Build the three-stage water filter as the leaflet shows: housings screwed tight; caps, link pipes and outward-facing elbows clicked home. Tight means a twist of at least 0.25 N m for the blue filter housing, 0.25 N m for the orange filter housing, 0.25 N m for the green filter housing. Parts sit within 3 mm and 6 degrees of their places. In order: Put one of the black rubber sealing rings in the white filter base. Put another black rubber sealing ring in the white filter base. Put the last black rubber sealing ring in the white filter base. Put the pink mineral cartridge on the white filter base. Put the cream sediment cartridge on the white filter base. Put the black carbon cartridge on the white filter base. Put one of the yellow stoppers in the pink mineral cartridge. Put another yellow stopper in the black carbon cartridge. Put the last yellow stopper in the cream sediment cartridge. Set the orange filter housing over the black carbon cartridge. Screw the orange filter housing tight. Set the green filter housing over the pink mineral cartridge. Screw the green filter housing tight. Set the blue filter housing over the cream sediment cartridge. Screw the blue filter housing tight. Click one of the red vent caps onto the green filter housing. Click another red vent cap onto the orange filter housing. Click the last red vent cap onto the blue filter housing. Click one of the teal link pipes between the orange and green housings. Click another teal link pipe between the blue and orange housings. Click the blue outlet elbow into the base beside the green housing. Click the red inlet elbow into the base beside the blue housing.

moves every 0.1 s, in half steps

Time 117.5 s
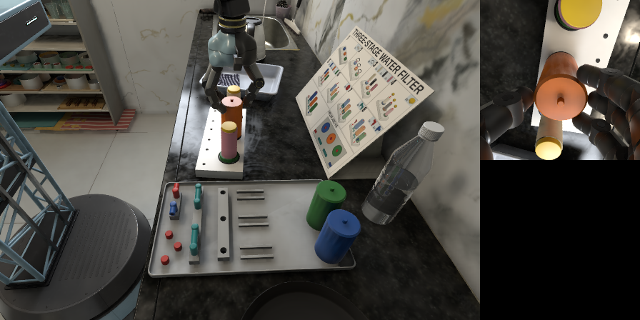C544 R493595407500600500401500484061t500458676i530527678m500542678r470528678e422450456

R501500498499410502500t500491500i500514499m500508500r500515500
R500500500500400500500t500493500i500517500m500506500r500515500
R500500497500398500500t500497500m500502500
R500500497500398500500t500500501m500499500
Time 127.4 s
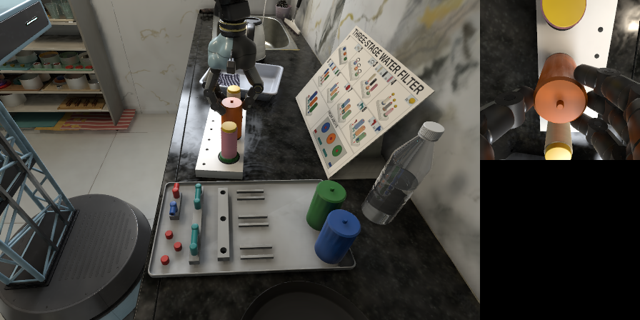C544 R493597407499600500400499506054t500460676i530523678m500538678r470524679e422453459

R502496501t500505499i500497499m500497499r500496498
R502494501500496500500t500501500i500499500m500500501r500500501
R502494501500494500500t500499500i500501500m500501500r500501500e496498502
R500494503500492500500e496498502
R499496502500490500500t500498500i500500499m500500499r500500499e498496499
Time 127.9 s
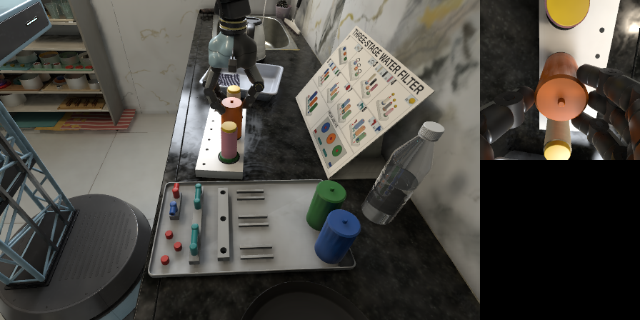C544 R493596407499600500400499503058t500460676i530527679m500541678r470525679e422453459

R500498500500482500500t500498500m500500499r500501499e501492493
R498500499500456500500t500495500i500503499m500504500r500505500
R500500497500430500500t500492500i500510499m500509500r500511500
R500500497500410500500t500491500i500518499m500511500r500515500
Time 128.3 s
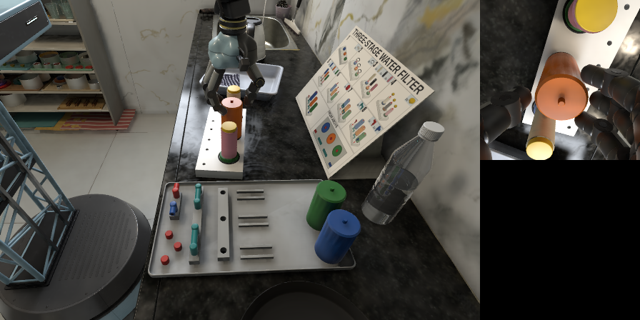C544 R493596407500600500405500469068t500454676i530533678m500546678r470532679e422449455

R500500497500402500500t500494500m500506500r500515499e505472460
R498500499500398500500t500498500i500509500m500501500
R500500500500398500500t500501500i500502500m500497500r500505499
R500500500498398499500t500502500m500496500
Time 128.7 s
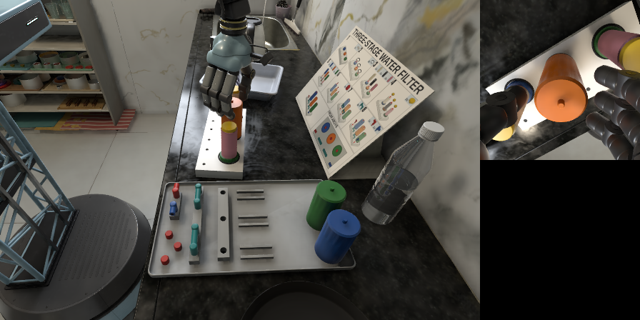C544 R493596407499600500449500414075t500451676i530545678m500549678r470544678e424444446

R501500498498396499500t500503500m500496500
R500500500499394502500m500497500
R500498500499394502500m500497500
R500500500500394500500
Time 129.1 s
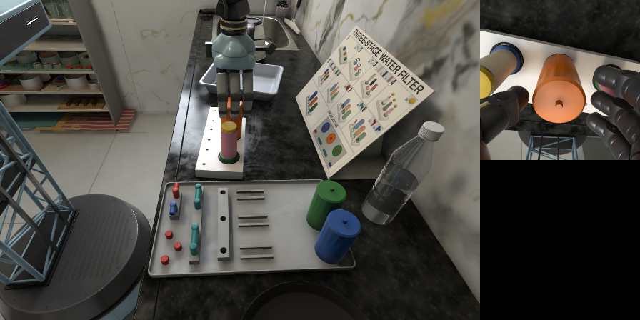C544 R494596407499600499521499402069t500453676i530545678m500545678r470544678e425438436

R500498500500394500500
R500500500500392500500
R500500500500390500500e507482448
R500500500500388500500
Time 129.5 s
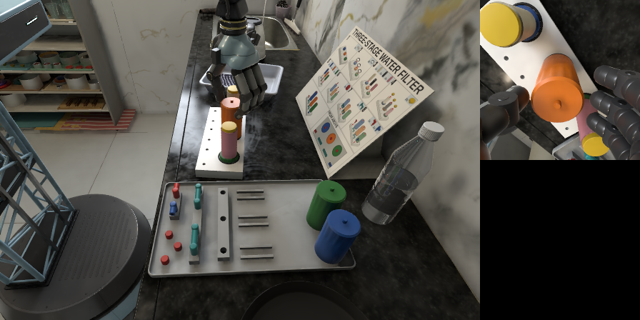C544 R494596407500600499583499444068t500453676i530545678m500544678r470544678e426434424

R500500500500388500500
R500498500500386500500
R497498500500384500500
R499500502499384502500
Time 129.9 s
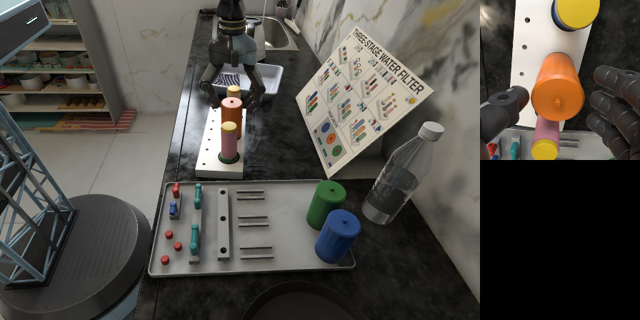C544 R493596407501600500598499521068t500453676i530545678m500544678r470544678e427431412

R500500500499384502500
R500500500500384500500
R498500499500384500500
R497500500500384500500
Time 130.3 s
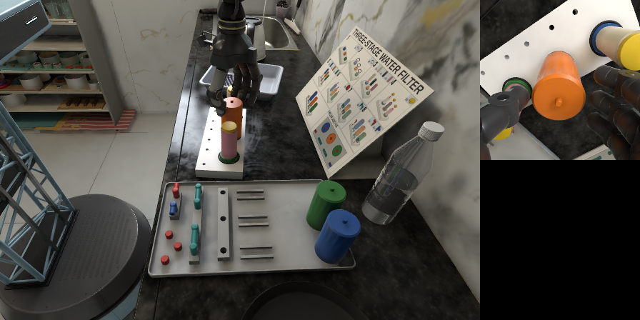C544 R493596407501600500551500586068t500453676i530545678m500544678r470544678e428430400

R499500502500384500500
R498500499500384500500e506504443
R500500497499384502500
R498500499499384502500
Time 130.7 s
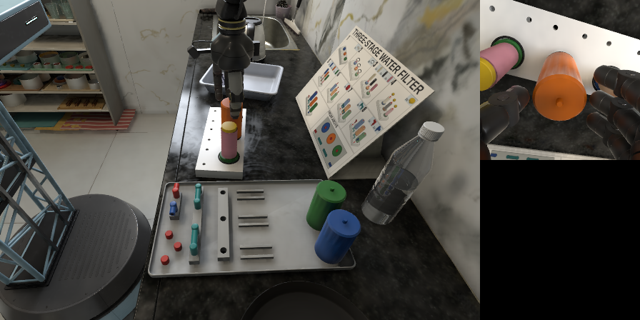C544 R493596407500600500472500596068t500453676i530545678m500544678r470544678e429431389

R500500500500384500500
R498500499502384501500
R498502499502386501500
R498502499500388500500
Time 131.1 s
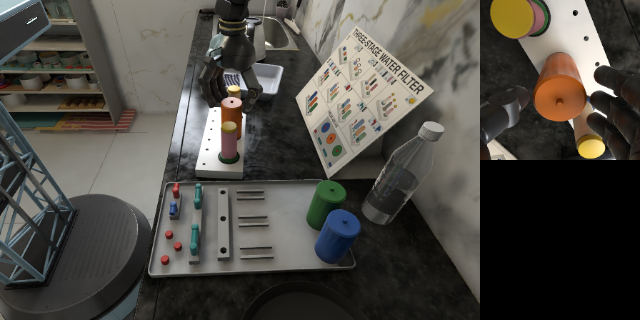C544 R493596407500600501411499546068t500453676i530545678m500544678r470544678e431434376

R498502499500396500500
R498502499500406500500
R500504500500428500500e504514467
R500502500500450500500
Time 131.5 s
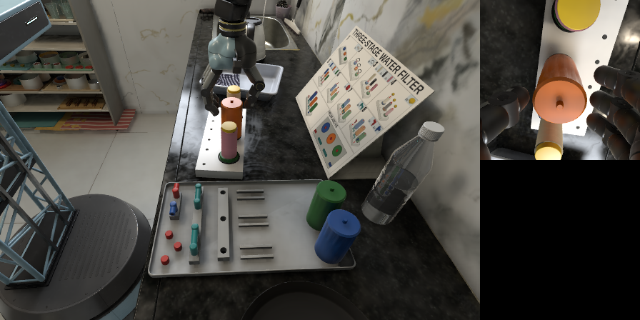C544 R493596407500600500401500487068t500453676i530545678m500544678r470544678e432437366

R499502502500472500500
hold
hold
hold
Rt500501500m500499500
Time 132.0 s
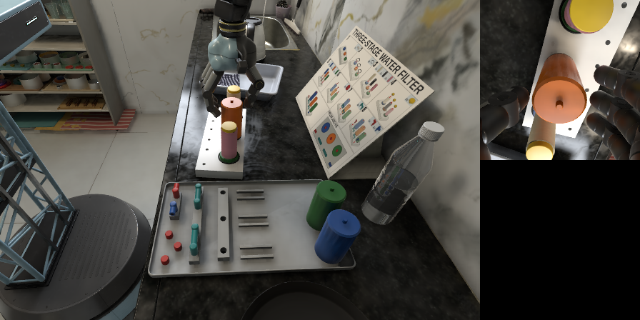C544 R493597407500600500402500479068t500453676i530545678m500544678r470544678e432438364

Rt500504500i500496500m500496500r500496500
Rt500505500i500495500m500495500r500495500
Rt500505500m500495500
Rt500505500i500495500m500495500r500495500
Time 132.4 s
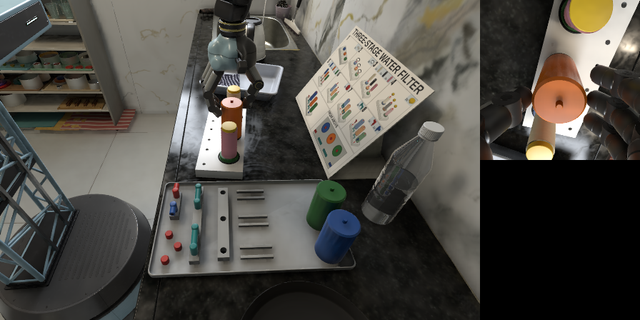C544 R493597407500600500402500479060t500457676i530541678m500540678r470540678e432438364

Rt500505500i500495500m500495500r500495500
Rt500500499i500495500m500495500r500495500
Ri500495500m500500499r500495500
Ri500495500r500495500
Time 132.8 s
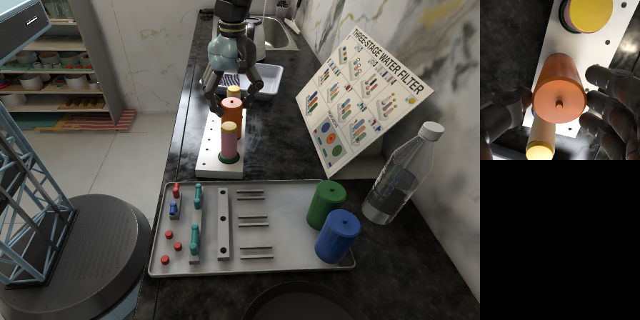C544 R493597407500600500402500479058t500457676i530535678m500539678r470534678e432438364

Ri500495500r500495500
Ri500495500r500495500
Ri500495500r500495500
Ri500495500m500501500r500495500
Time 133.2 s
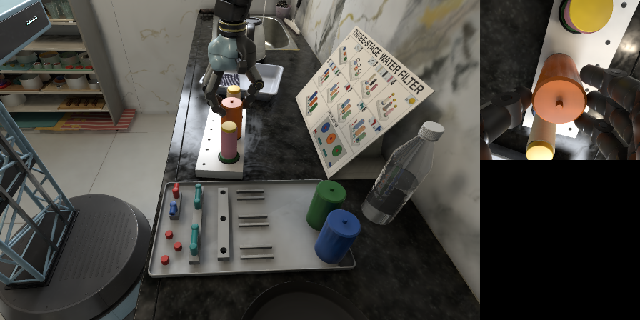C544 R493597407500600500402500479059t500457675i530529678m500539678r470528678e432438364

Ri500496500r500495500
Ri500496500r500495500
Ri500496500r500495500
Ri500496500r500501500
Ri500496500r500501500
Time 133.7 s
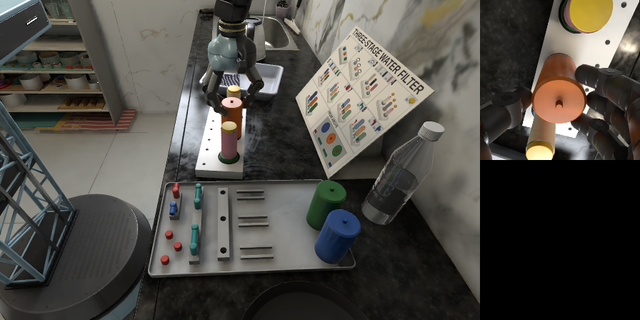C544 R493597407500600500402500479059t500457675i530524678m500540678r470524678e432438364

Ri500501500r500499500
Rt500506500i500498499m500498500r500495499
Rt500511498i500495498m500495499r500492498
Rt500515497i500493498m500493499r500491497
Ri500493498
R500498500500510500500t500514497i500492498m500493499r500491497
R500498500500526500500r500491498
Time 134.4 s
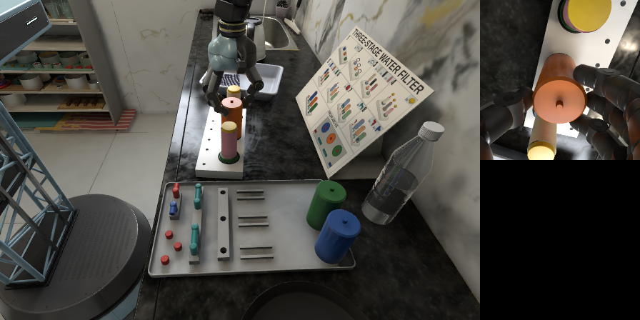C544 R493597407499600500401500484055t500460675i530522678m500538677r470523678e432438365

R500498500500550500500
R500500500500570500500r500492498
R500500500500590500500
R502500501500604500500
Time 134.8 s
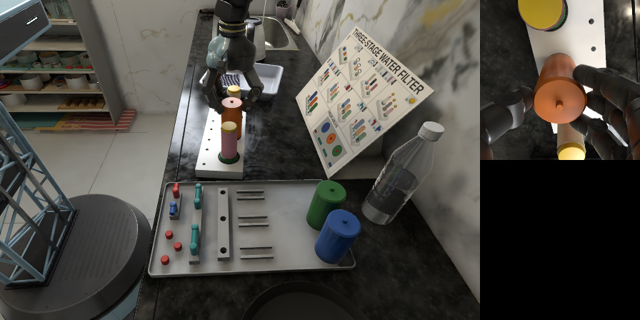C544 R493597407499600501406499535055t500460675i530522678m500538677r470523678e432436371

R502500501500610500500
R502500501501612498500
R502500501500612500500
R502500501500612500500e494488567
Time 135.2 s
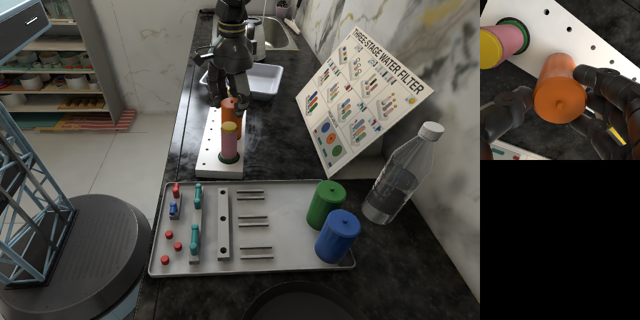C544 R493597407500600501459499591055t500460675i530522678m500538677r470523678e431433382

R503500503500612500500
R502500501498612499500
R503500503500612500500
R503500503500612500500
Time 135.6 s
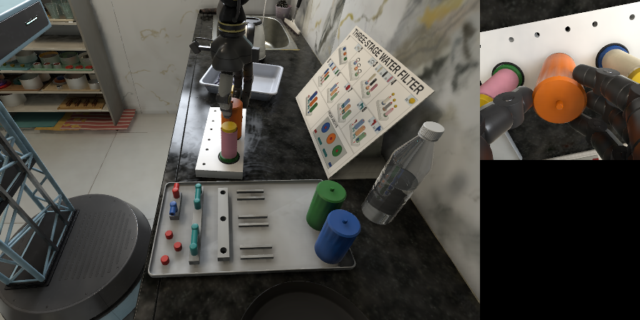C544 R493597407500600501536499593055t500460675i530522678m500538677r470522678e430431395

R503500500500612500500
R504498501500612500500
R504498501500612500500
R503500500500610500500
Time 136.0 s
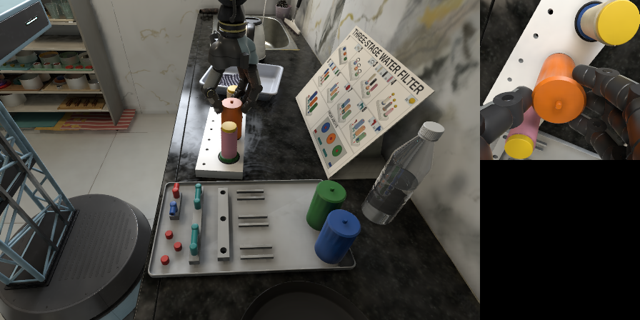C544 R493597407500600500591500541055t500459675i530521678m500537677r470522678e429432406

R503500500498610499500
R503498500498612499500
R503500500501612498500e492512566
R503500500501612498500
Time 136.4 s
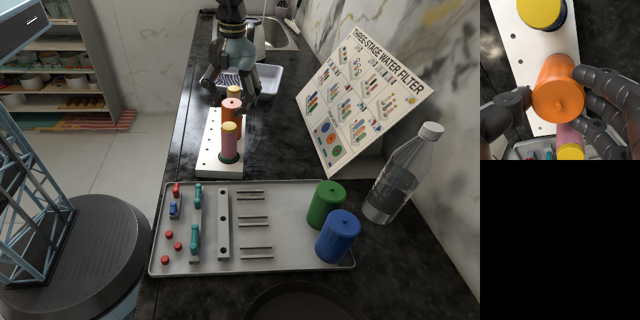C544 R493597407500600500594500465055t500459675i530521678m500537677r470522678e427433418

R502500501500612500500
R502500501500612500500
R502500501500612500500
R502502501500612500500
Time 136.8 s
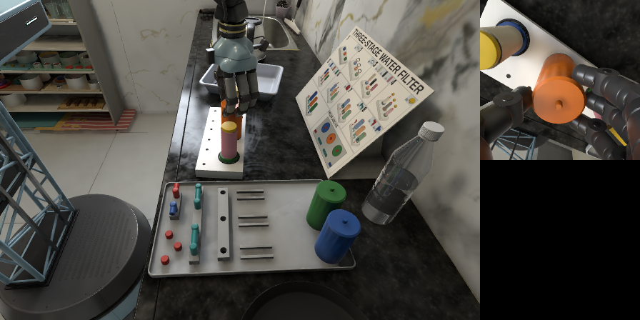C544 R493598407500600500541500409055t500459675i530521678m500537677r470522678e426437430

R502502501500610500500
R502502501500608500500
R502502501500606500500
R502502501500604500500
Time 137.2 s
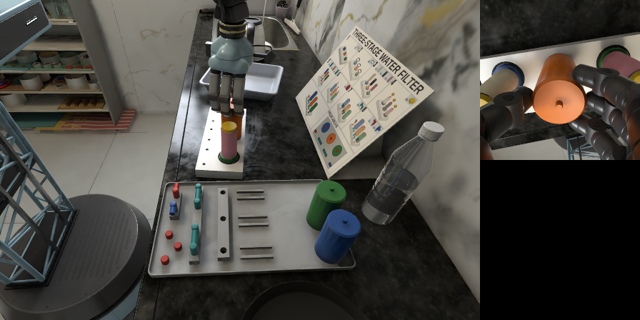C544 R493598407499600500467500406055t500460675i530522678m500538677r470522678e425442441

R503502503500602500500
R502502501500600500500e494534555
R502502501500598500500
R502502501500594500500
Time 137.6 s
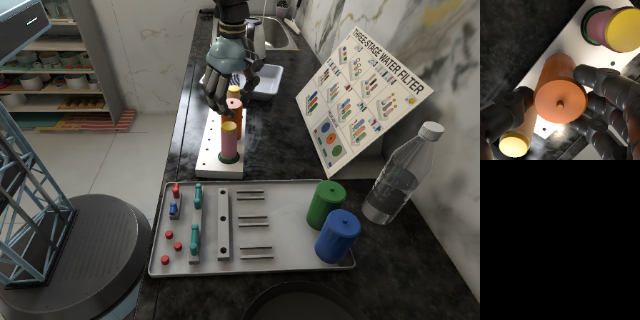C544 R493598407499600500418499442055t500460675i530522678m500538677r470523678e424448451

R502502501501586498500
R502502501501572498500
R502500501500560500500e497522529
R499502504502546501500i500496499m500491499r500488497
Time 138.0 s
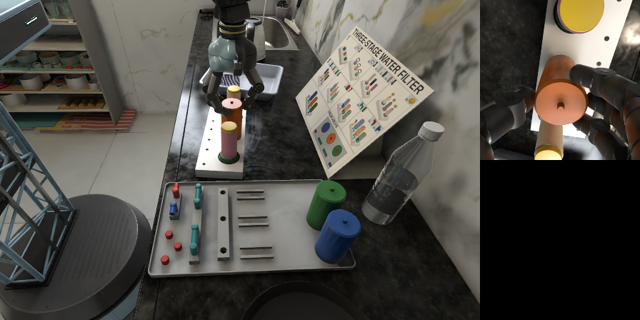C544 R493598406499600500400499495054t500462675i530518677m500539678r470527679e423452457

R499502507500532500500
R499502504500518500500i500500499r500485496
hold
hold
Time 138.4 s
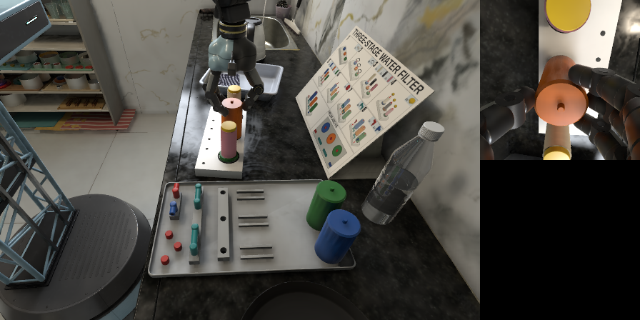C544 R493598406500600500400500504054t500462675i530517676m500539678r470527679e423454459

R499500504t500511498i500501500m500492499r500485496
Rt500505499m500496499r500493498
Rt500499500i500499500m500501500r500500501
Ri500501500r500501500
Rt500499500
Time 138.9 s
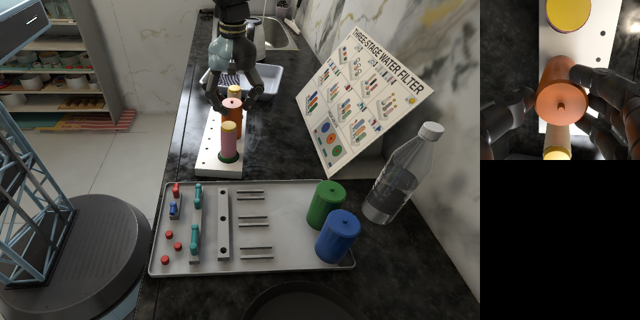C544 R493598406500600500400500505057t500460675i530518677m500540678r470529680e423454459

R499502504t500499500i500502500m500501500r500500499
Rt500498500i500503500m500502500r500501500
Rt500494500i500509500m500506500r500506499
Rt500491501i500519501m500510500r500512499
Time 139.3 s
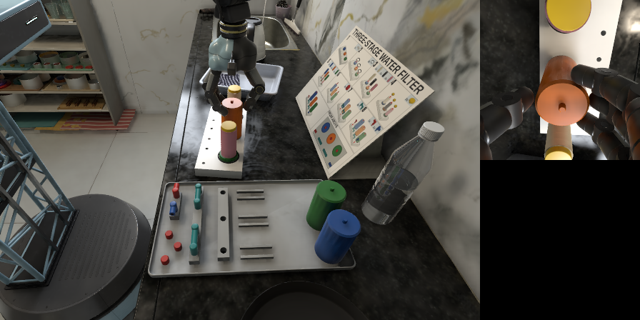C544 R494598406500600500400500506064t500457675i530522677m500544678r470533679e423454459

Rt500490501i500525501r500518498
Rt500494500i500526500m500504500r500512499
Rt500498500i500513500r500505500
Ri500504500m500498500
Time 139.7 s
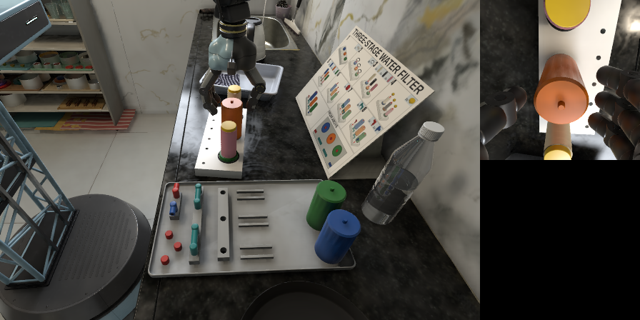C544 R493598407500600500400500506076t500450676i530547678m500550678r470546678e423454460

Rt500502500m500497500r500499500
Ri500498501m500497500r500499500
Rt500502500m500497500
Rm500497500
hold
R500494500t500500501i500501500m500499500r500501500
R500474500t500499500
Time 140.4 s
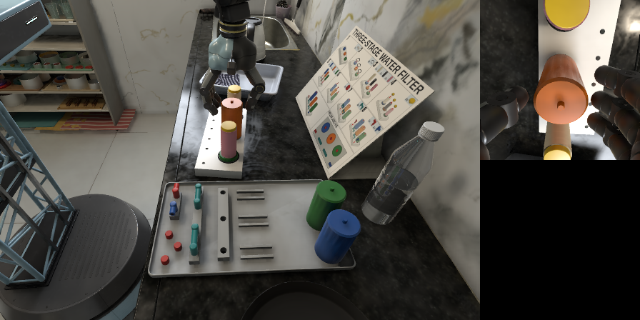C544 R493598407499600500400499506070t500452676i530545678m500546678r470545678e423454460

R500456497500498500500
R501452496500494500500e480476496
R507462488500488500500e492484491
R524476471500472500500e515490473
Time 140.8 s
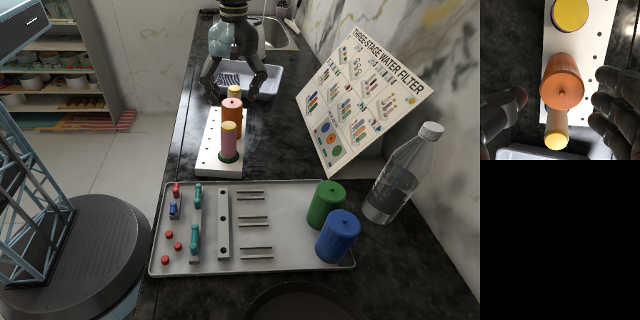C544 R494589405500600500400500500071t500451676i530546678m500546678r470546678e419449459

R539488449500452500500t500501500e535494451
R551498433500430500500e551498433
R554502428500418500500
R553504433500410500500
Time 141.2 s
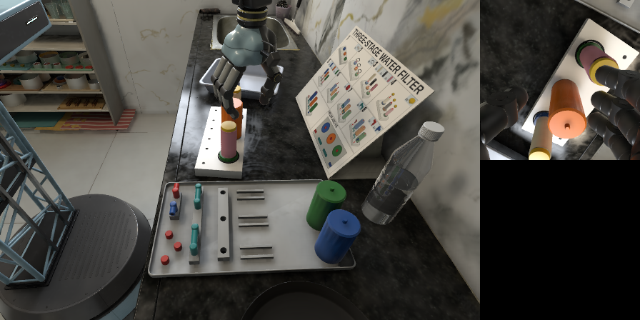C544 R504588393499600500412499452071t500452676i530546678m500546678r470546678e428448447

R549506434500406500500
R548506436498404499500
R545504439500406497500
R544504443501406498500e531502425
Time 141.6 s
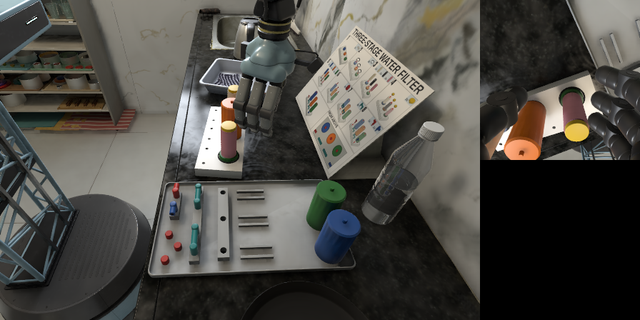C544 R514590380499600500461500408071t500452676i530546678m500546678r470546678e436448430

R544504443500406500500
R544504443498404499500
R543504442500402497500
R544504440501402498500
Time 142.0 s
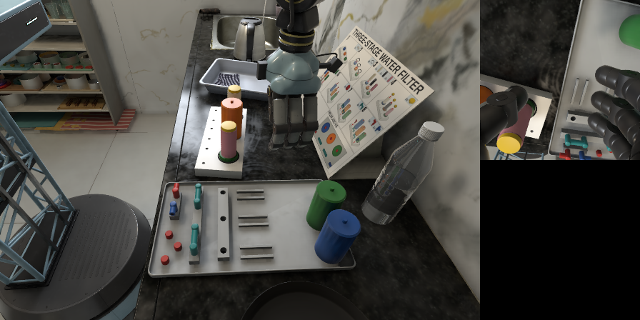C544 R523590369500600500528500404071t500452676i530546678m500546678r470546678e442449414

R545506439500402500500
R548506439500400500500
R547504437500400500500e522522420
R551504433501402498500e522528420
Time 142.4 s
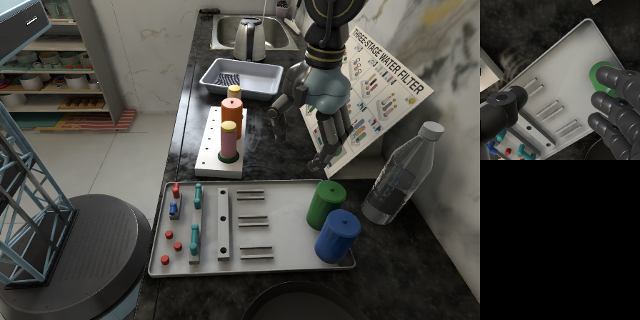C544 R531591358499600500578501438071t500452676i530546678m500546678r470546678e447453397

R553508430501402498500
R556510427500408497500
R554512428498418499500
R544516443498438499500
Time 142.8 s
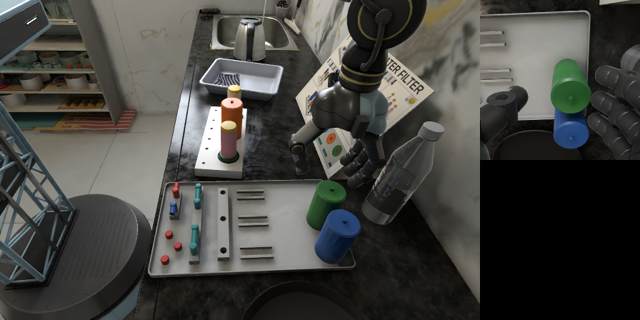C544 R543594342499600500600501503071t500452676i530546678m500546678r470546678e452462381

R532522461500458500500
R516516477501478498500
hold
hold
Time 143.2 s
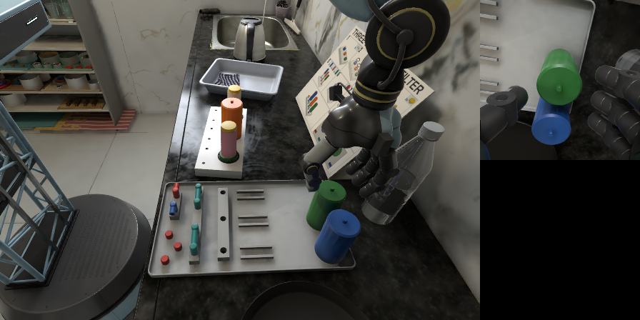C544 R546596338500600501599500517071t500452676i530546678m500546678r470546678e454468374

R499500502498500499500
hold
hold
R499512502
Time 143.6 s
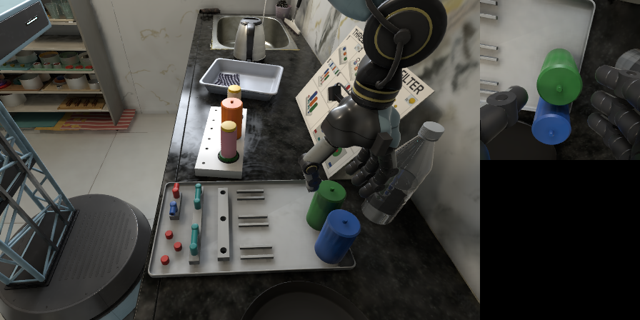C544 R546596338500600500598500517071t500452676i530546678m500546678r470546678e454467374

R499526504
R499532504
R500528503
R499524502
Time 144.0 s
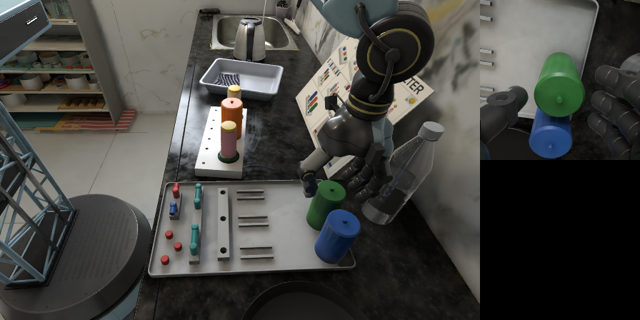C544 R546602338500600500599500517071t500452676i530546678m500546678r470546678e455470374

R499522502
R500514500
hold
hold
hold
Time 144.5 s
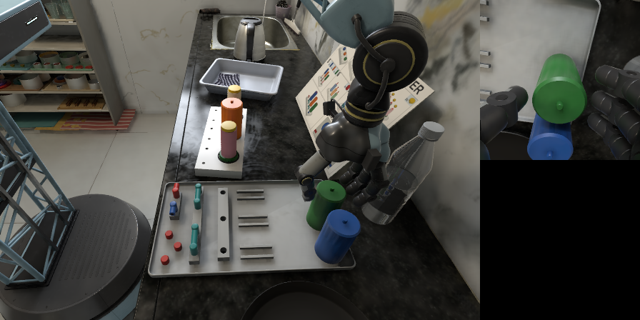C544 R546605338500600500599500517071t500452676i530546678m500546678r470546678e456472374

hold
Rt500504500i500496500m500497500r500496500
Rt500505500i500495500m500495500r500495500
Rt500505500i500495500r500495500
Rt500505500i500495500m500495500r500495500
Rt500505500i500495500m500495500r500495500
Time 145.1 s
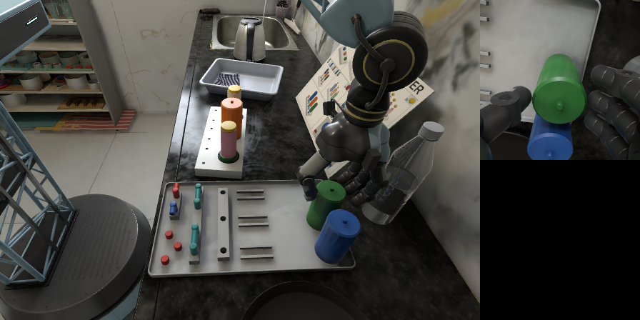C544 R546605338500600500599500517061t500456676i530541678m500541678r470541678e456472374

Rt500505500i500495500m500495500r500495500
Rt500505500i500494500m500495500r500495500
Rt500499500i500494500m500501500r500495500
Rt500499500i500494500r500495500
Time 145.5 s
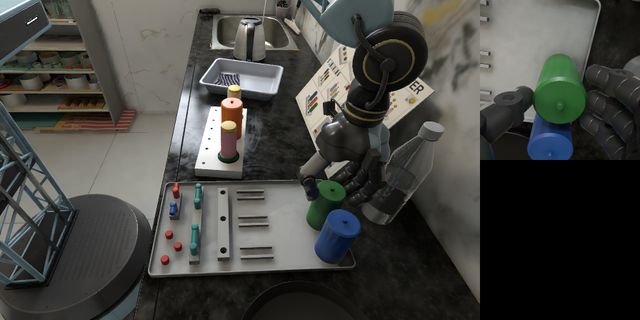C544 R546605338500600500599500517056t500459676i530536678m500539678r470536678e456472374

Ri500494500r500495500
Ri500494500m500499500r500495500
Ri500494500r500495500
Ri500494500r500495500
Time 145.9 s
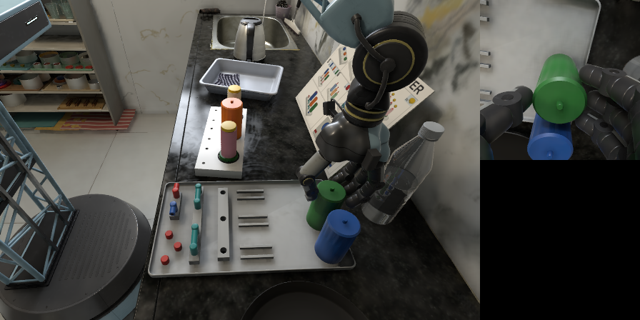C544 R546605338500600500599500517058t500458676i530528678m500539678r470529678e456472374

Ri500494500r500495500
Ri500494500r500495500
Ri500494500r500495500
Rt500501500i500499500r500499500
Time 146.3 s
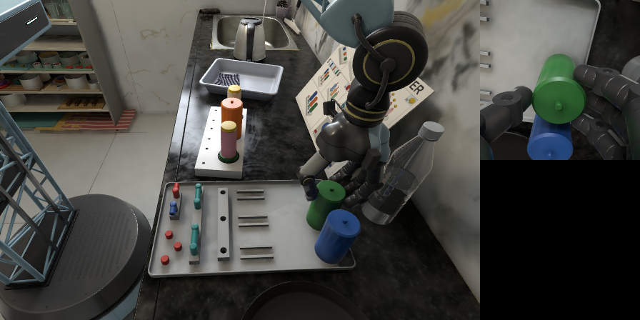C544 R546605338500600500599500517058t500458676i530522679m500539678r470525678e456472374

Rt500506499i500499499m500498500r500499499
Rt500510498i500497498m500496499r500497498
Rt500512498i500495498m500495499r500495498
R499486502500496500500t500510498
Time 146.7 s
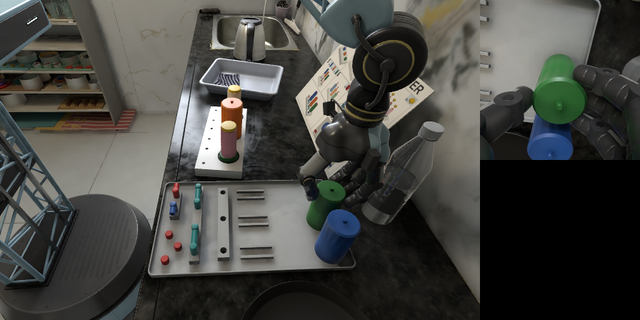C544 R546605338500600500599500517055t500460676i530522678m500538678r470525678e456472374

R496464502500490500500t500510498i500494498m500495499r500494499
R487442510500474500500
R470432524500452500500
R452434539500430500500
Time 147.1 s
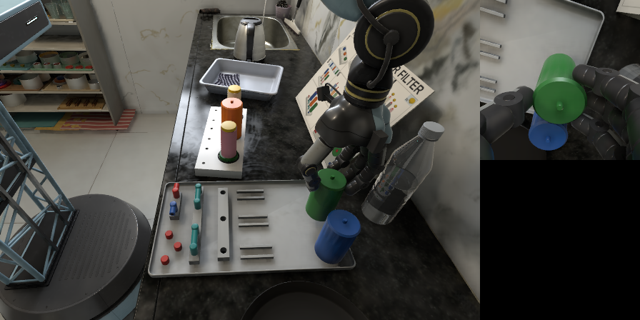C544 R543596341500600500594500535055t500460676i530522678m500538678r470525678e452463374

R440442547499414502500
R435452550499404502500
R437458551500400503500e448428493
R438462550500398503500
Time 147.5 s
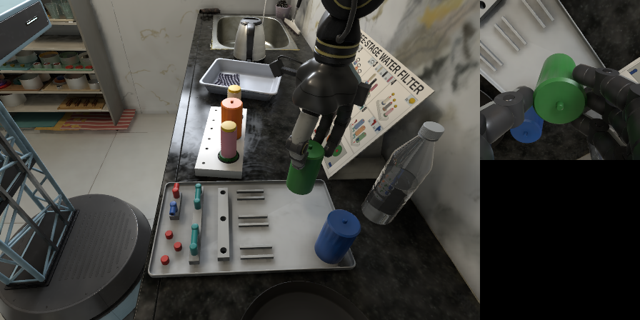C544 R531585350501600500554500584055t500460676i530522678m500538678r470525678e441446373

R441464550500398503500
R442466548500398503500
R443466547499400502500
R443466547499400502500
